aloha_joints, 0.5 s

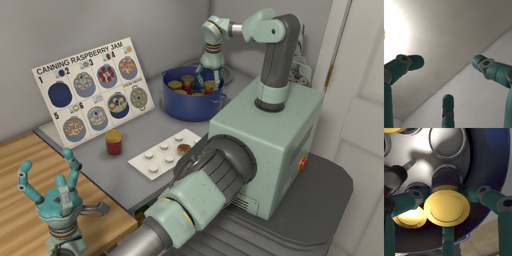R joints 104 73 -111 90 -118 103 -35, 438 -518 116, -4 -1 -100, -95 -32 5, 52, tips 0 -34 146, 28 16 146, -30 18 146. L joints 39 76 -75 122 -1 149 -27, 301 390 395, 0 0 100, 11 -99 0, 72, tips 0 43 147, 38 -22 147, -39 -22 147. Torso joints 381. Base. Camera -213 763 926, 40 -71 -58, -85 -53 6
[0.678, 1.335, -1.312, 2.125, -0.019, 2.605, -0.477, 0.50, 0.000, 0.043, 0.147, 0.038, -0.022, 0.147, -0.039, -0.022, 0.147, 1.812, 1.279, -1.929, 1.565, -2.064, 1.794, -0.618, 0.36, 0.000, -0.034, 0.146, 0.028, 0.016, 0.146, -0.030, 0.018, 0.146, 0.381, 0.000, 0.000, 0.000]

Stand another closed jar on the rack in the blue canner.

[0.678, 1.335, -1.312, 2.125, -0.020, 2.606, -0.478, 0.51, 0.000, 0.043, 0.147, 0.038, -0.022, 0.147, -0.038, -0.022, 0.147, 1.776, 1.277, -1.925, 1.565, -2.055, 1.754, -0.596, 0.26, 0.000, -0.016, 0.140, 0.006, 0.004, 0.137, -0.009, 0.005, 0.137, 0.381, 0.000, 0.000, -0.001]
